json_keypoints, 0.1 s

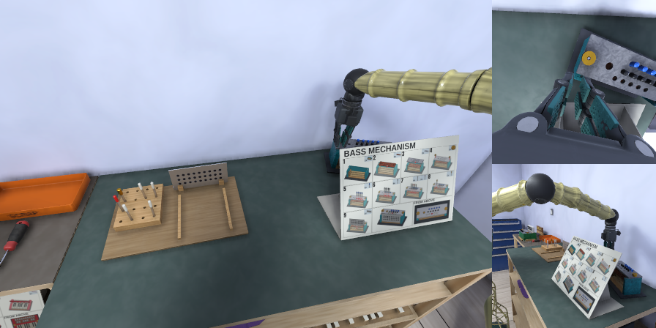R 859 -449 159, -2 -1 -100, -17 -99 1, 15. Base. Head -5 41. Camera 135 -9 693, 75 -7 -65, -9 -100 0
{"arm": {"points": [861.7, -448.5, 278.9, 862.2, -432.2, 158.7, 856.4, -466.8, 159.1]}, "base": [0.0, 0.0, 0.000], "head": [-0.091, 0.712]}

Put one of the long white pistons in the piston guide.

{"arm": {"points": [852.9, -385.1, 277.3, 851.9, -367.6, 157.3, 847.0, -402.3, 157.4]}, "base": [-0.1, 0.0, 0.000]}
